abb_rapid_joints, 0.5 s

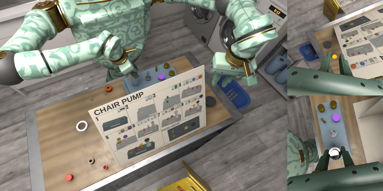R joints 111 28 -101 131 110 -67 31, 325 -2 153, 0 37 -93, 100 0 0, 34. L joints 105 33 -77 73 142 -136 58, 571 233 255, 0 -1 -100, -55 -84 1, 24. Torso joints 319. Base. Camera 754 -124 729, -45 17 -87, 40 92 -3
T_ROB_R: MoveAbsJ [111.2,28.0,-101.1,130.9,109.6,-67.4,31.2], vmax, fine, tool0;
T_ROB_R: g_MoveTo 34.2;
T_ROB_L: MoveAbsJ [104.6,33.3,-77.4,72.8,142.5,-136.5,58.3], vmax, fine, tool0;
T_ROB_L: g_MoveTo 23.6;
Set_torso [319.2];
Set_base [0.0,0.0,0.0];

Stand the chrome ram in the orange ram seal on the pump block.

T_ROB_R: MoveAbsJ [111.1,27.7,-102.8,131.1,107.7,-65.9,31.3], vmax, fine, tool0;
T_ROB_R: g_MoveTo 24.5;
Set_base [0.0,-0.1,0.0];
